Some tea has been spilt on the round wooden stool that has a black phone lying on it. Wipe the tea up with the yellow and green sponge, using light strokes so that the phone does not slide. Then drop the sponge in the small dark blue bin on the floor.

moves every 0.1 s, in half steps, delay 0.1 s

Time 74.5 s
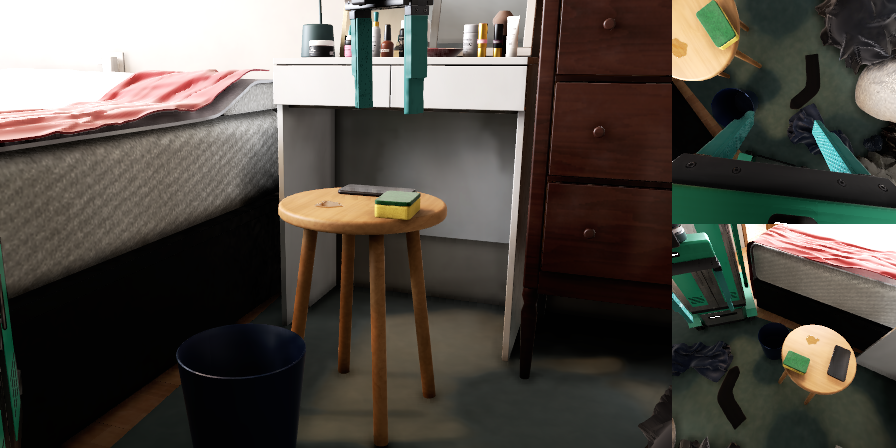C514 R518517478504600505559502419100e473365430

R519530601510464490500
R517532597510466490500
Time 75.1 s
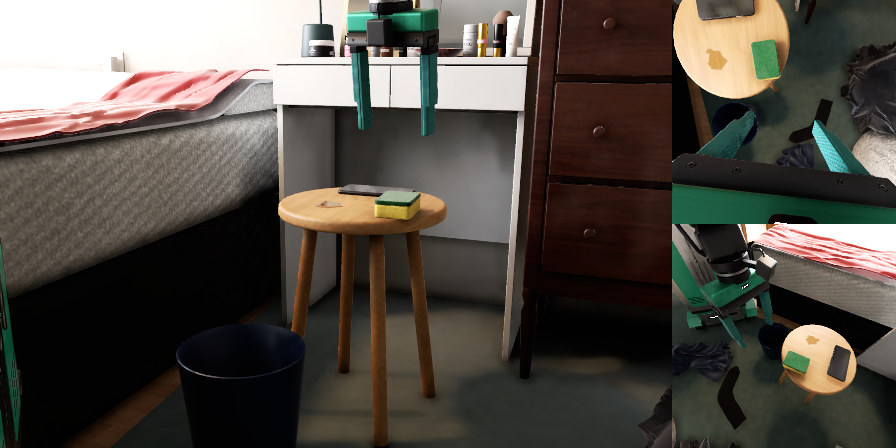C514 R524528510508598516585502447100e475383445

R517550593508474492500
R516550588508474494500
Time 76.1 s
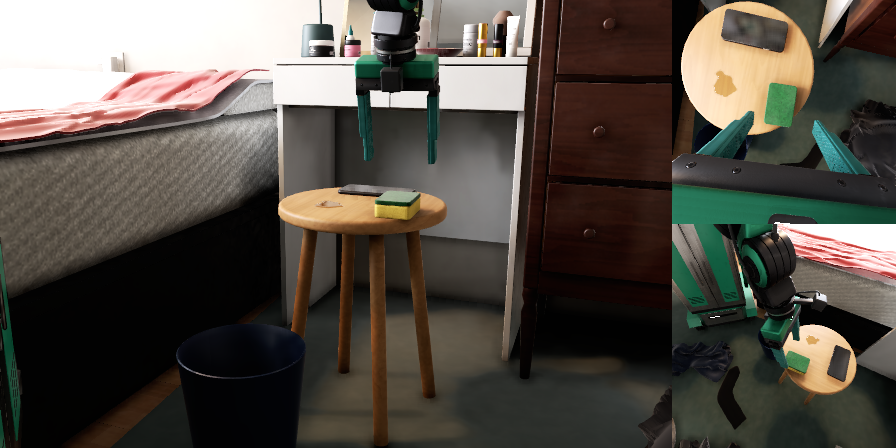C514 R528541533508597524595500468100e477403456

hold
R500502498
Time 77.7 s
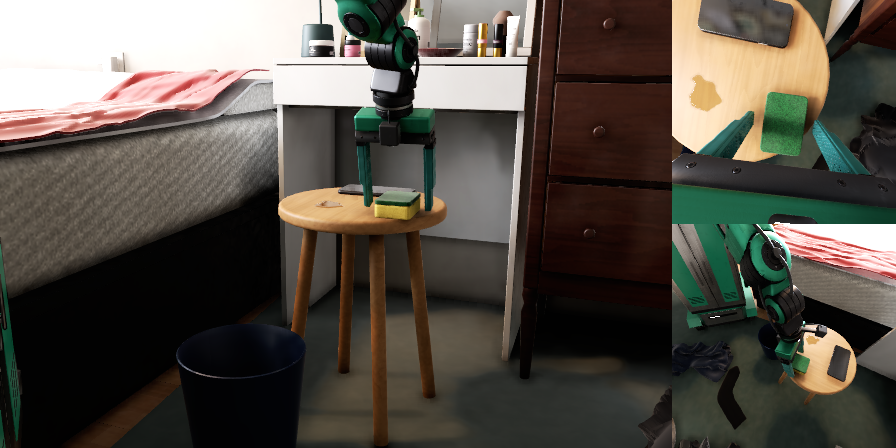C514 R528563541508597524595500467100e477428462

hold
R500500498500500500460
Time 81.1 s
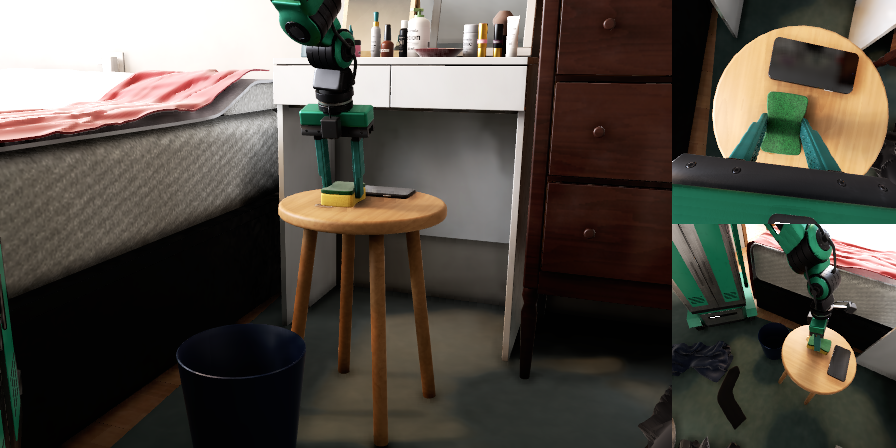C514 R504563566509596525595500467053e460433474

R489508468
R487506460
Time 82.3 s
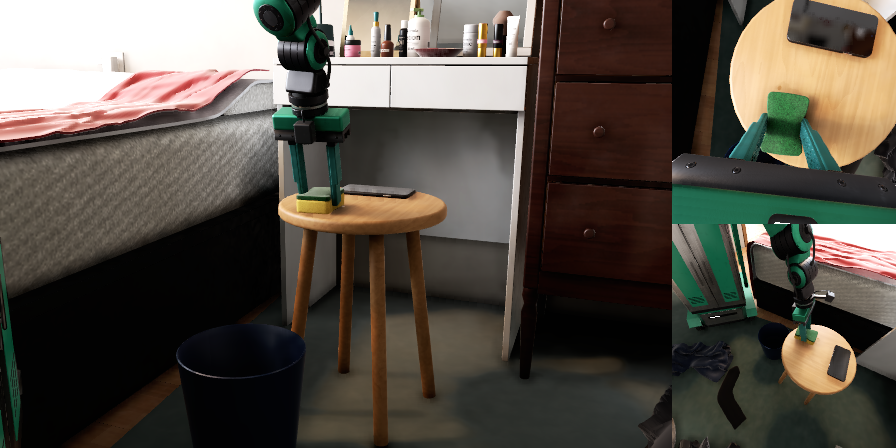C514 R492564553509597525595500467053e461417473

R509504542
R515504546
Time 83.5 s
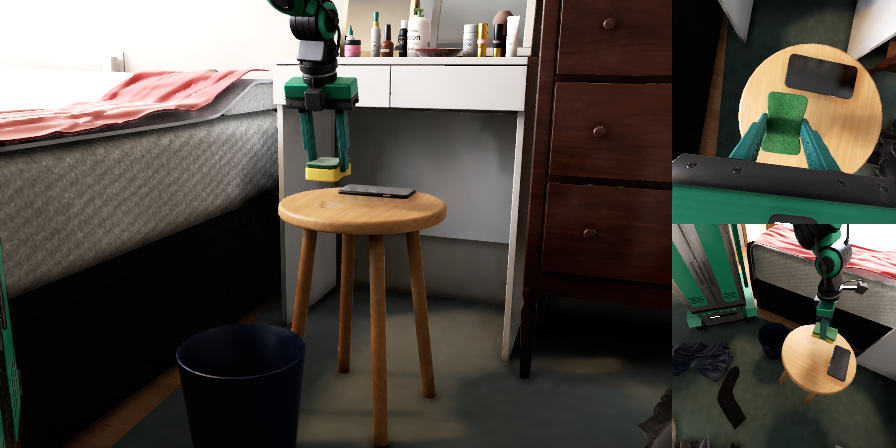C514 R496549569509596525595500467053e457421476

R500482498
hold
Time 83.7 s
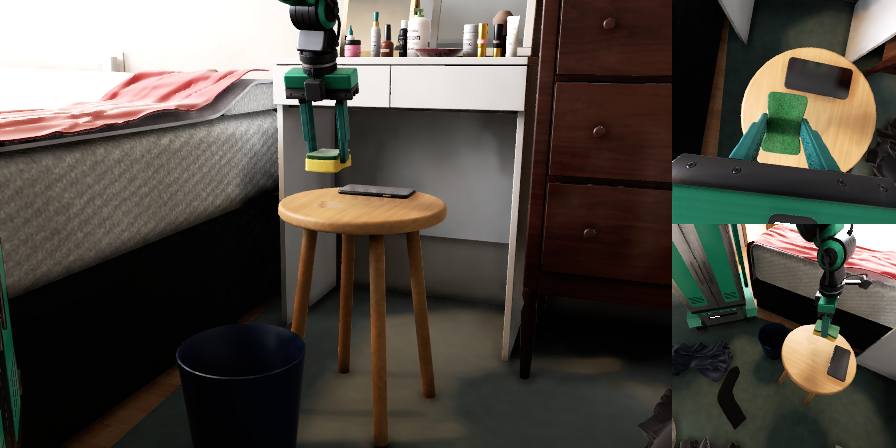C514 R496546569508597525595500467053e457417475

hold
R489500478498500500500
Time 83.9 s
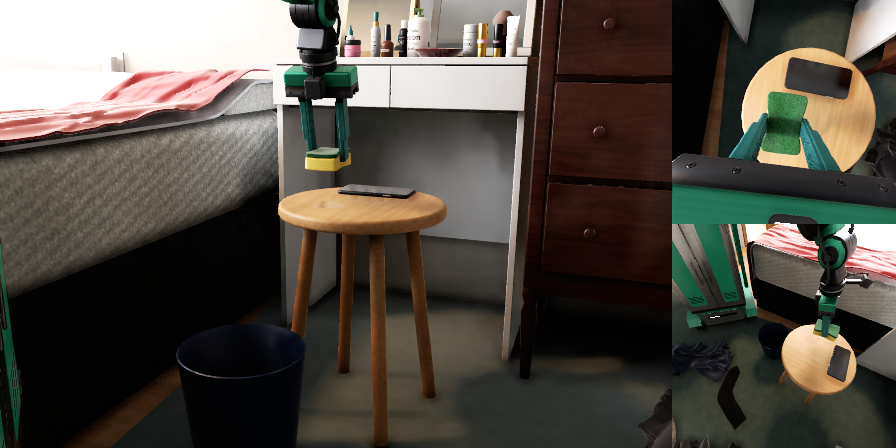C514 R496546569508597525595500467053e457417475

R473500455496500502500
R460500433494500502500
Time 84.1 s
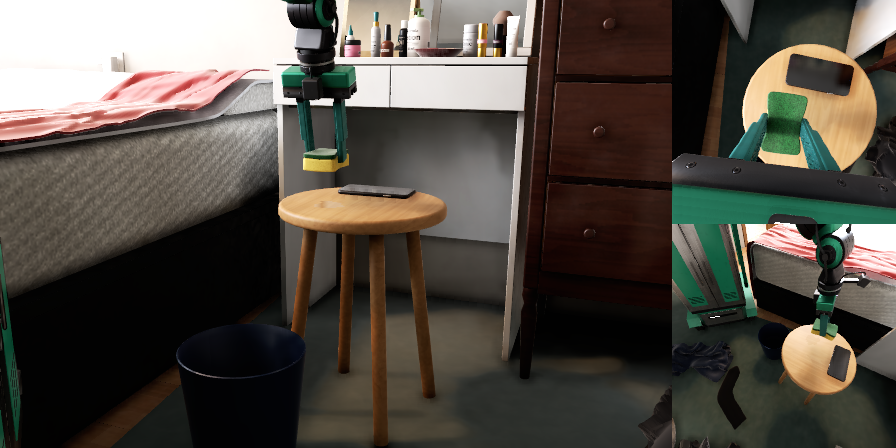C514 R494546564508597523595500467053e456412474

R452504417492500504500
R446500410492500504500
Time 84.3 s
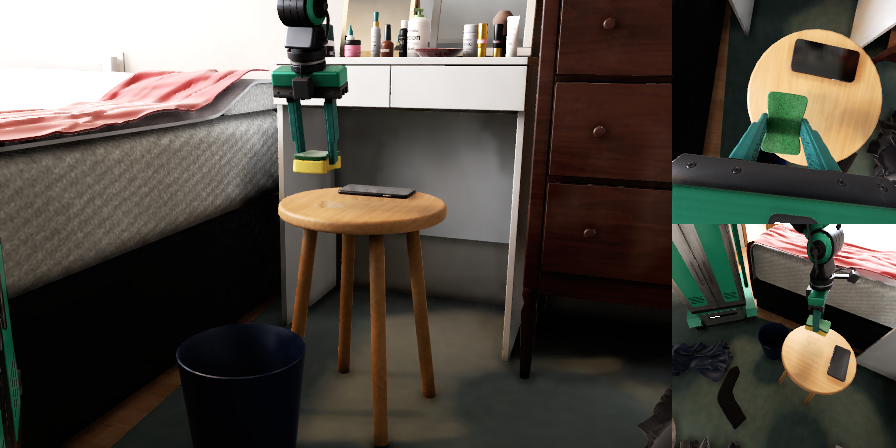C514 R488546556507598521595500467053e456405472

R446502410492500504500
R444508410490500504500e492462490
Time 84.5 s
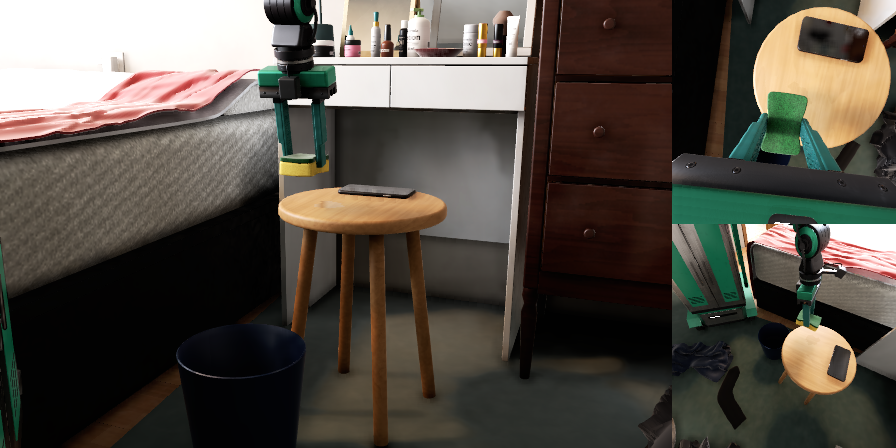C514 R484546548507598519595500467053e456401471

R448516413490500504500
R446526414488500504500
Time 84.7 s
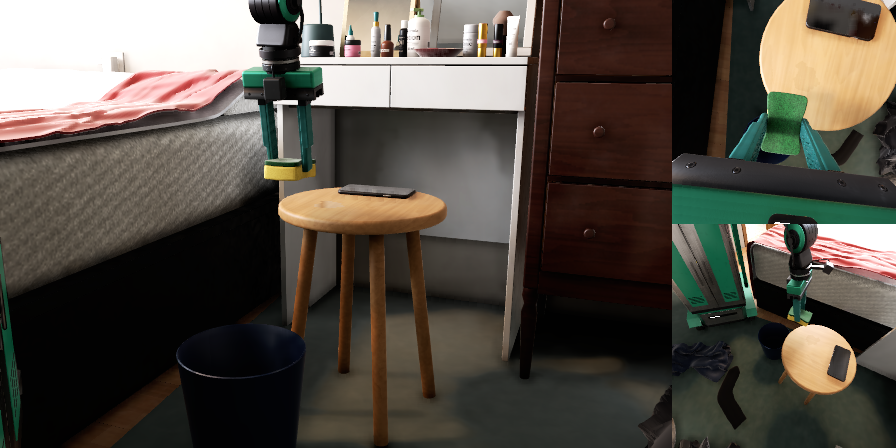C514 R477547536505599515595500467053e456394468

R450536419488500504500
R454554425490500504500
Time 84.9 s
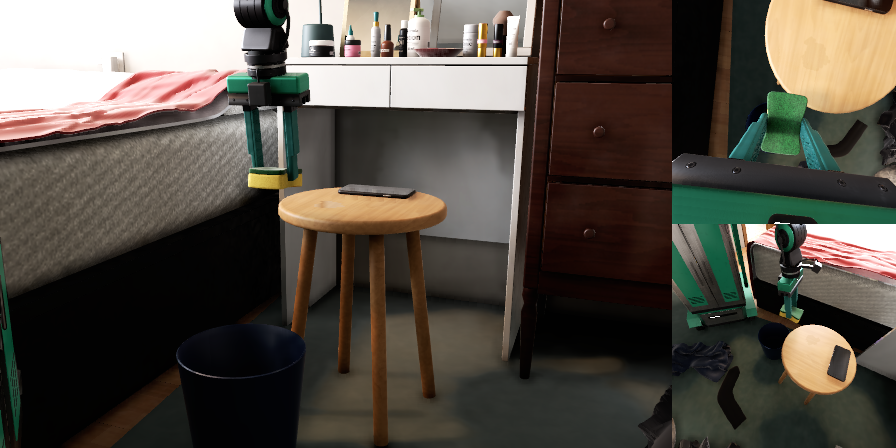C514 R471551527504599511594499467053e455393468

R460566433492500504500
R467580447492500504500
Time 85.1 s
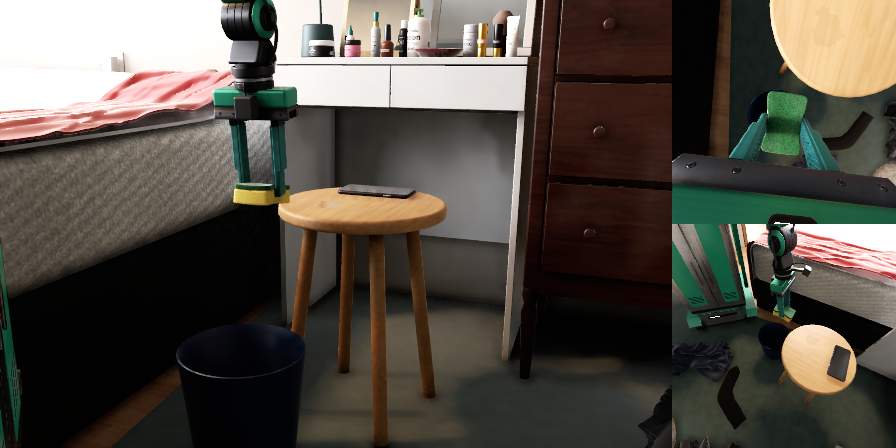C514 R468556522503600508594500467053e455394469

R477588459494500504500
R483596470494500504500
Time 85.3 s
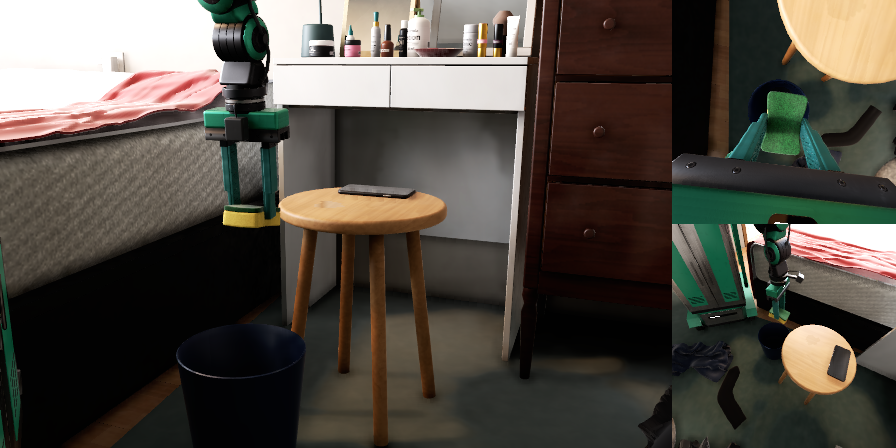C514 R465565517502600505594500467053e455399471

R485598474494500502500
R489596482496500502500
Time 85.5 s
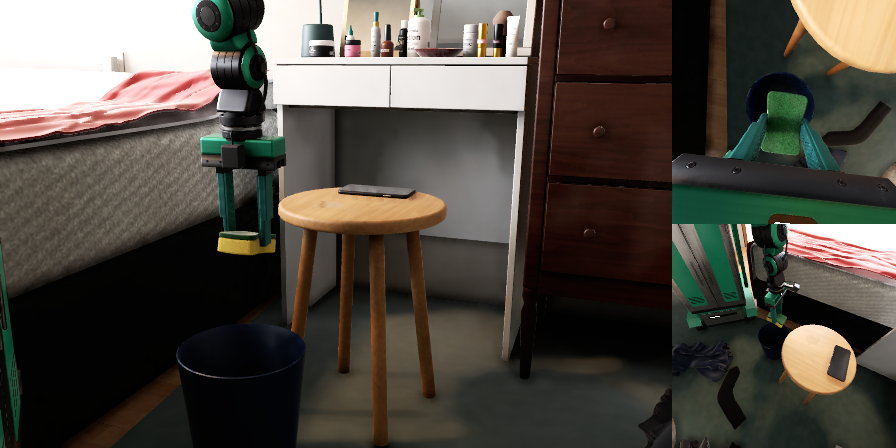C514 R462578513501600502594500467053e456412474

R490598484496500502500
R494600486
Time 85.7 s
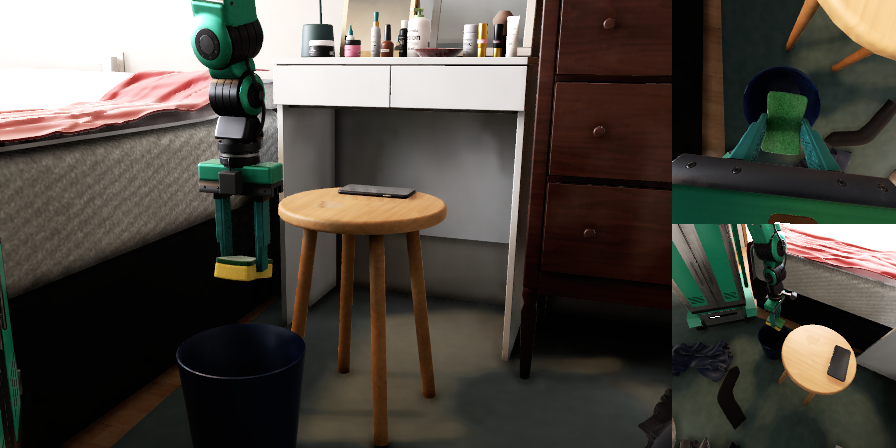C514 R462586512500600501594500467053e456417475

R494602490
R498600496
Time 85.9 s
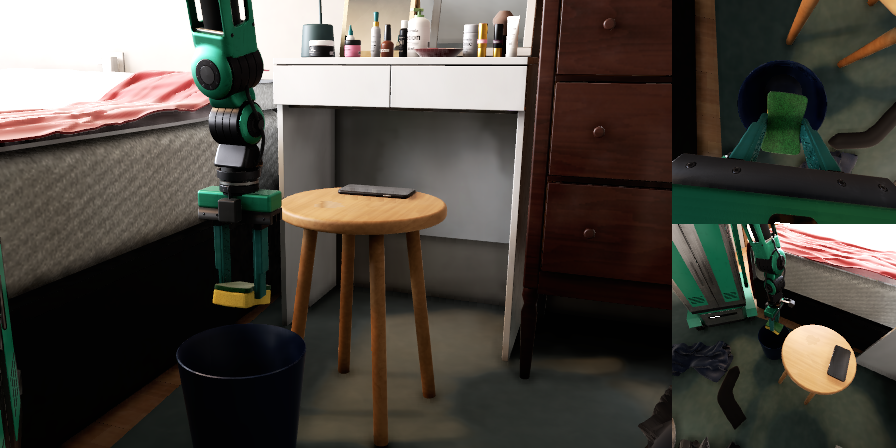C514 R461597510500600500594500467053e456427477

R498598498
R500588498500500500500
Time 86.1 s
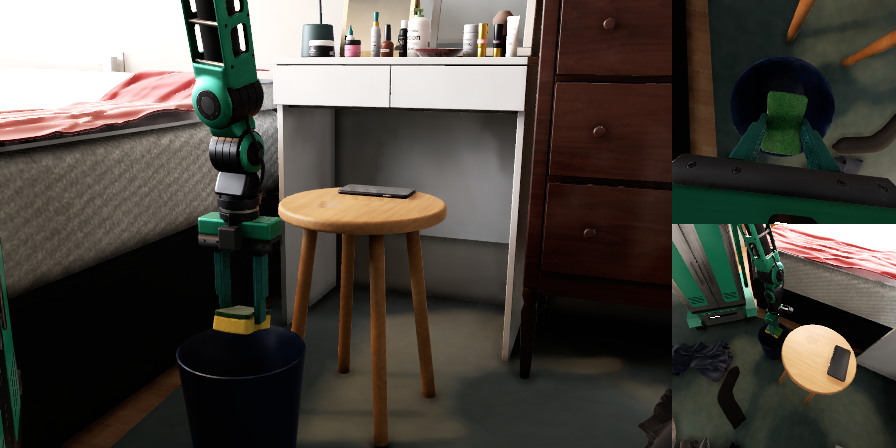C514 R461611510500600500594500467053e455443477

R500578498
R500558500
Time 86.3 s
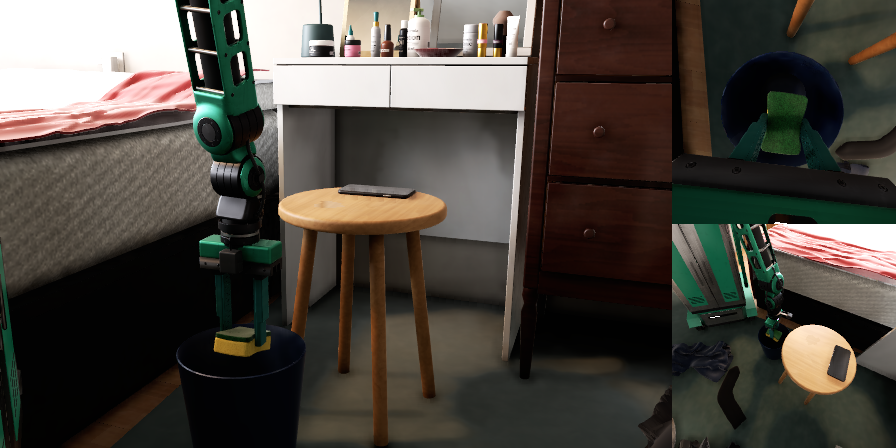C514 R461619510499600499594500467053e454452477

R500538500
R500518500
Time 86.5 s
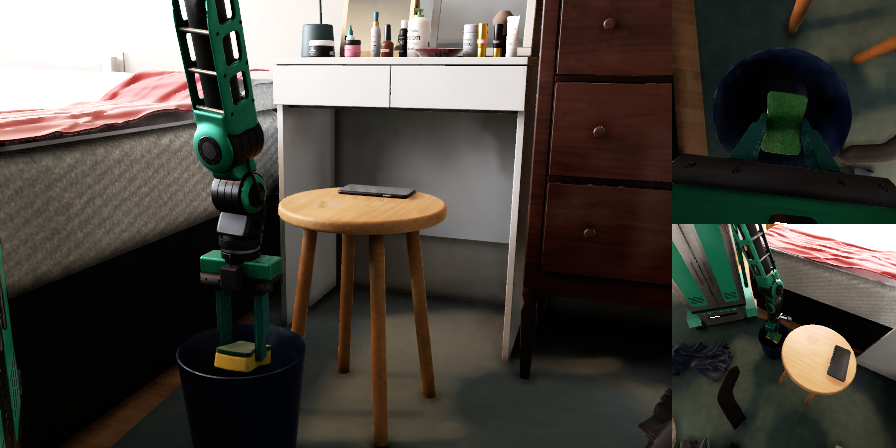C514 R461623510500600499594500467053e454455476

hold
hold
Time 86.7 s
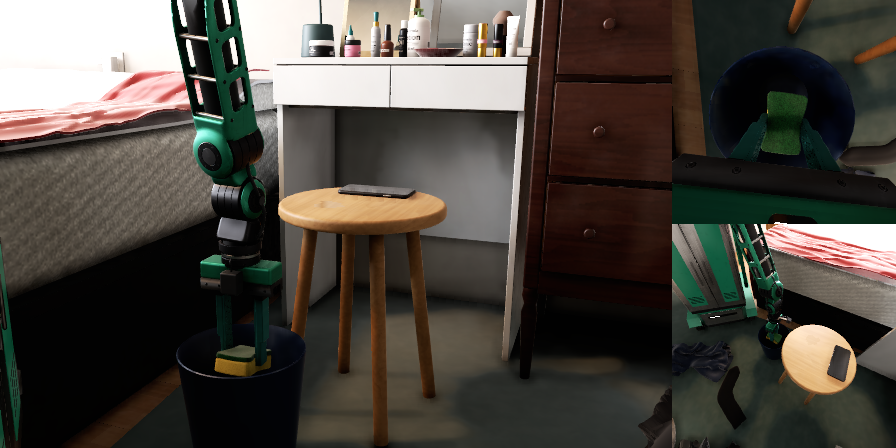C514 R461624510500600500594500467053e453457476

R500500500500500500540
R502502500500500500540
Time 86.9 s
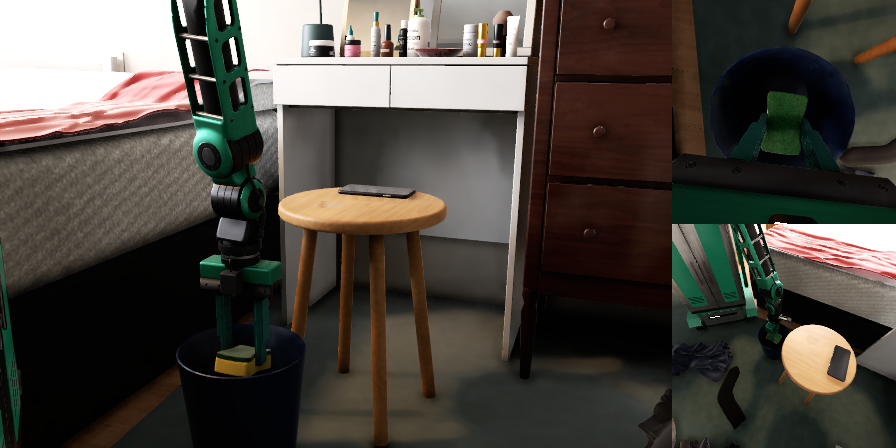C514 R461624510500600500594500467053e453457476

R502502498500500500540
R500502498500500500540
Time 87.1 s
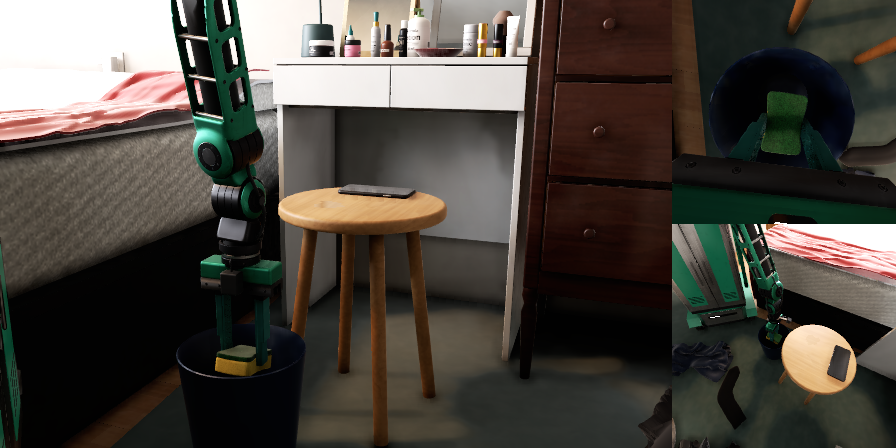C514 R461624510500600500594500467086e453457476

R500500500500500500540
R500500500500500500535
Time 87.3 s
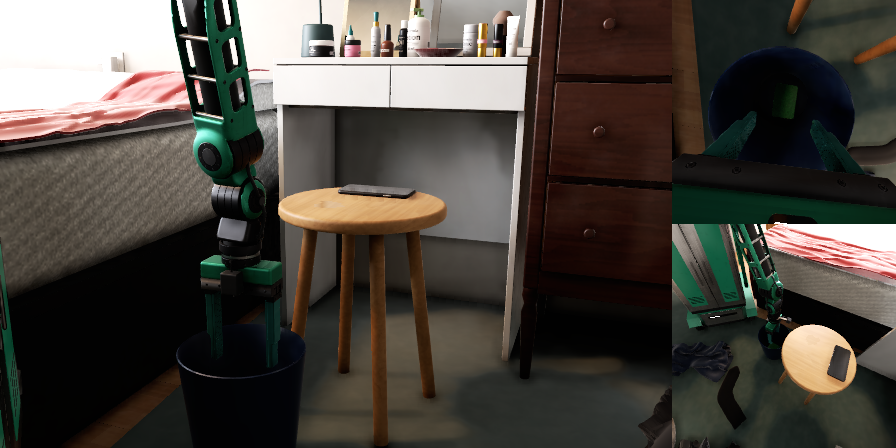C514 R461624510500600500594500467093e453457476

hold
hold
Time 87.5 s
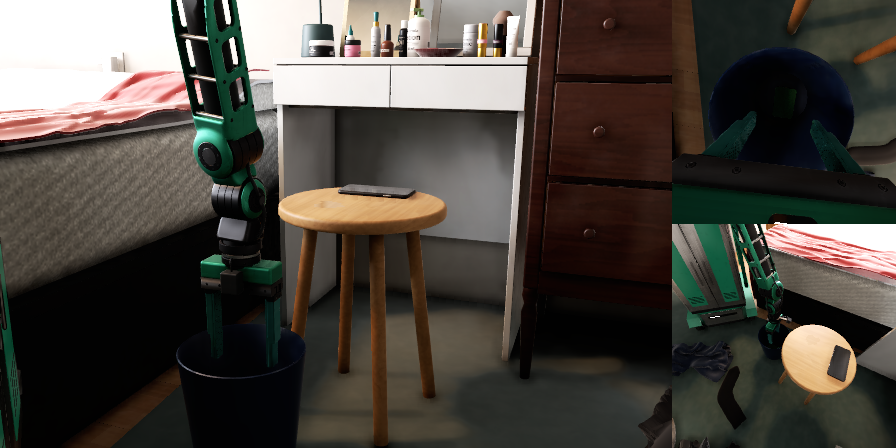C514 R461624510500600500594500467093e453457476

hold
hold
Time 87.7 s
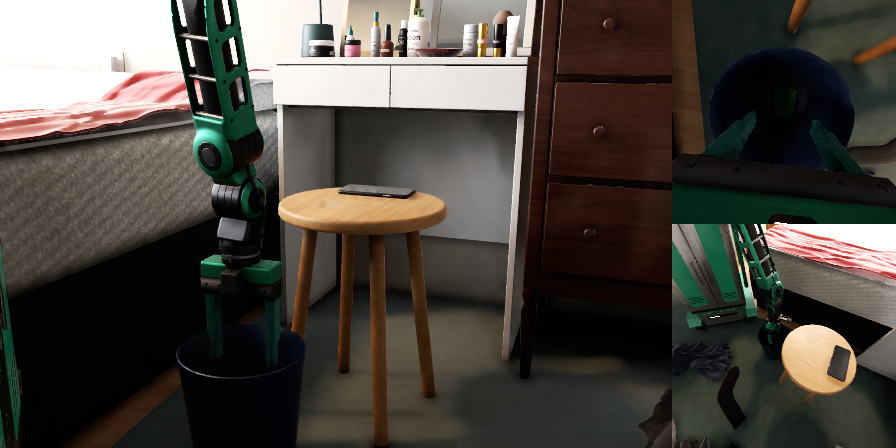C514 R461624510500600500594500467093e453457476

hold
hold
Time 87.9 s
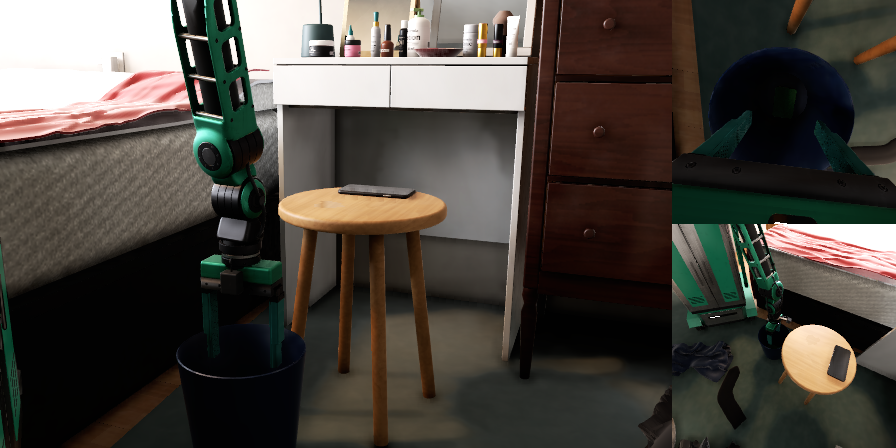C514 R461624510500600500594500467128e453457476

R500500498
R500486498
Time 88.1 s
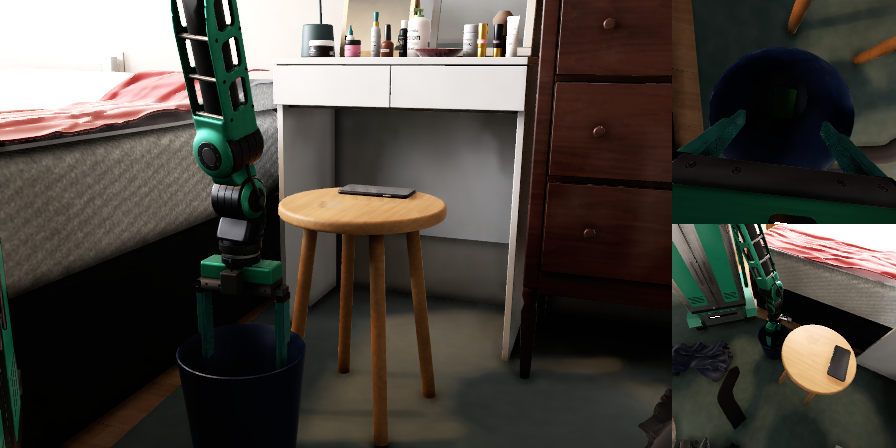C514 R461624510500600500594500467128e453457476

R500468500
R500444502
